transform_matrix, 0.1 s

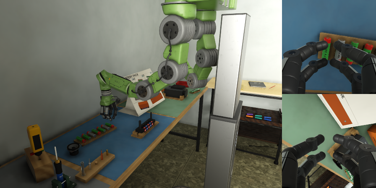R 358 -434 216, 26 -22 -94, 72 -61 34, 14, tips 18 -15 147, 18 15 146, -18 15 147, -18 -15 146. L 523 118 82, -4 -6 -100, 3 100 -6, 9, tips 18 15 145, 18 -10 144, -18 -10 144, -18 9 144. Base. Camera -221 1023 599, 48 -82 -30, -87 -50 -2
right matrix: 0.645 0.719 0.260 0.358 0.764 -0.606 -0.219 -0.434 0.001 0.340 -0.940 0.216; gripper: 0.014; thumb: 0.018 -0.015 0.147; index: 0.018 0.015 0.146; middle: -0.018 0.015 0.147; ring: -0.018 -0.015 0.146
left matrix: -0.999 0.029 -0.042 0.523 0.032 0.998 -0.058 0.118 0.040 -0.059 -0.997 0.082; gripper: 0.009; thumb: 0.018 0.015 0.145; index: 0.018 -0.010 0.144; middle: -0.018 -0.010 0.144; ring: -0.018 0.009 0.144
base: 0.000 0.000 0.000

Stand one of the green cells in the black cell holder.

right matrix: 0.645 0.719 0.261 0.358 0.765 -0.607 -0.218 -0.434 0.002 0.340 -0.941 0.216; gripper: 0.015; thumb: 0.018 -0.015 0.146; index: 0.018 0.016 0.147; middle: -0.018 0.015 0.146
left matrix: -0.990 0.143 -0.006 0.527 0.143 0.990 -0.001 0.108 0.006 -0.002 -1.000 0.072; gripper: 0.020; thumb: 0.018 0.018 0.146; index: 0.018 -0.018 0.147; middle: -0.018 -0.018 0.147; ring: -0.018 0.018 0.147
